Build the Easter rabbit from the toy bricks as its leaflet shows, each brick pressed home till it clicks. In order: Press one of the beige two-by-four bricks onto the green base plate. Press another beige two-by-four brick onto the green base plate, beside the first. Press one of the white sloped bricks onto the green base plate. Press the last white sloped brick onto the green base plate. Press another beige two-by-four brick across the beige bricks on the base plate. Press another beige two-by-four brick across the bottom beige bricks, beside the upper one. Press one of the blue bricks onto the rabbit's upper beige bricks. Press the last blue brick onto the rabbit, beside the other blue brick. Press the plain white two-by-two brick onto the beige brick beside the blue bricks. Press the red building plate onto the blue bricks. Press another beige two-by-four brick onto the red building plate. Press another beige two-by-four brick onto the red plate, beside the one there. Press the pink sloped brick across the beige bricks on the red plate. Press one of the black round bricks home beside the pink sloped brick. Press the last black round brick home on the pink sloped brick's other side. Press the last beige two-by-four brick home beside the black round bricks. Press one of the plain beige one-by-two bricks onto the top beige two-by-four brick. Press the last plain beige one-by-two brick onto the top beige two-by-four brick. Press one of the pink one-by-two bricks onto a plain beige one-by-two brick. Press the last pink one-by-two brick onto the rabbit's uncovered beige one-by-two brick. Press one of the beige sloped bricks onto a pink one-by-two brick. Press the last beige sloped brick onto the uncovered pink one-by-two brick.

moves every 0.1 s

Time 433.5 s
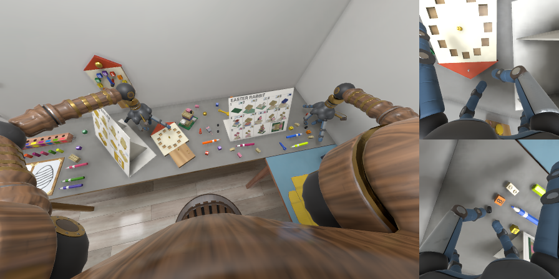C561 R675700396500600500400500497027t500477679i645500658m500523678r356500660e657590300 L399690379500600500485500401024t500522679i646500658m500478679r354500658e350586292

R499498499
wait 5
L499499499
hold
hold
hold
R499505499500495500500
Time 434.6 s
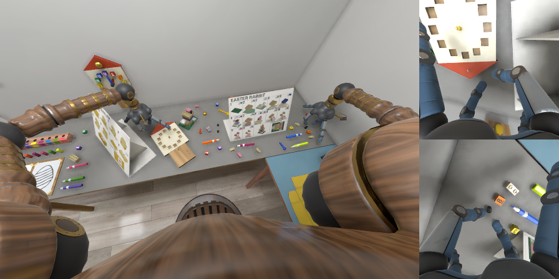C561 R675700396500600500400500497027t500477679i645500658m500523678r356500660e657590300 L398690379500600500485500401024t500522679i646500658m500478679r354500658e349586291

R500512498500491500500e495506508
R500515498500492500500
R499513499500495500500
R498511499
R499508499
